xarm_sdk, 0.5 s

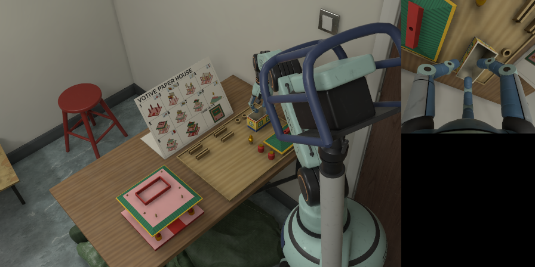R 288 -570 113, 0 0 -100, 87 -50 0, 39, tips 0 -28 146, 24 14 146, -24 14 146. Base. Camera -25 842 1376, 29 -66 -69, -94 -32 -10
arm.set_servo_cartesian([287.6, -570.4, 112.5, -179.8, -0.2, 59.9])
arm.set_gripper_position(233)
arm.move_thumb(0.0, -27.5, 146.4)
arm.move_index(23.9, 13.6, 146.3)
arm.move_middle(-23.9, 13.6, 146.3)
base.move(0.0, 0.0, 0.0)

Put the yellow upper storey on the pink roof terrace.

arm.set_servo_cartesian([287.5, -571.1, 106.6, -179.9, 0.1, 60.0])
arm.set_gripper_position(236)
arm.move_thumb(0.0, -28.0, 146.4)
arm.move_index(24.4, 13.9, 146.1)
arm.move_middle(-24.4, 14.2, 146.3)
base.move(0.0, 0.1, 0.0)
